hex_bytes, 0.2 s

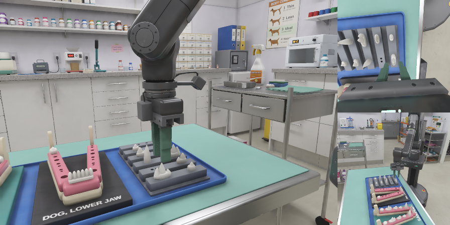R -19 182 450, 0 100 0, 45 0 -89, 28. Base. Camera 269, 0 21 98, 100 2 0

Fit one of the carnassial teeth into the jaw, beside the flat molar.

8037F18FB800800800BF3800800800
